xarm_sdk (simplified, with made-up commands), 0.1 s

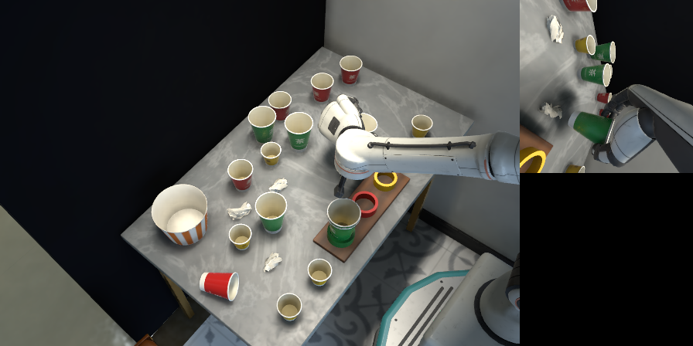R 596 -106 141, -7 -77 -64, 100 -7 -3, 64, tips 22 23 177, 34 107 178, 9 109 177, -14 58 87, -30 57 78. Base. Camera 178 628 1152, 42 -38 -82, -74 -67 -7
arm.set_servo_cartesian([595.6, -105.7, 141.0, -177.2, 50.2, 88.1])
arm.set_gripper_position(397)
arm.move_thumb(21.6, 23.2, 176.7)
arm.move_index(33.6, 106.9, 177.8)
arm.move_middle(8.9, 109.4, 177.3)
arm.move_ring(-14.0, 58.1, 86.6)
arm.move_little(-30.2, 56.9, 78.2)
base.move(0.0, 0.0, 0.0)

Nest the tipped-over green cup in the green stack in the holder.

arm.set_servo_cartesian([578.2, -74.8, 181.2, -177.5, 52.8, 89.4])
arm.set_gripper_position(372)
arm.move_thumb(21.7, 25.9, 176.5)
arm.move_index(33.6, 106.5, 177.7)
arm.move_middle(8.9, 107.6, 177.0)
arm.move_ring(-14.2, 58.4, 86.2)
arm.move_little(-29.6, 56.8, 78.2)
base.move(0.1, 0.0, 0.0)
